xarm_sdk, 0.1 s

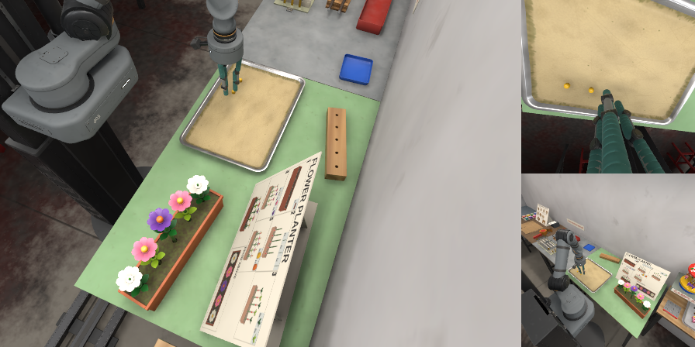R 358 323 71, 0 -1 -100, 82 -57 0, 26. Base. Camera 715 -353 871, -15 45 -88, 93 37 3
arm.set_servo_cartesian([357.9, 322.9, 71.1, 179.7, 0.4, 55.5])
arm.set_gripper_position(169)
base.move(0.0, 0.0, 0.0)

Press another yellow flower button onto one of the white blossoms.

arm.set_servo_cartesian([354.1, 356.7, 54.1, 180.2, -0.1, 57.0])
base.move(0.0, -0.1, 0.0)
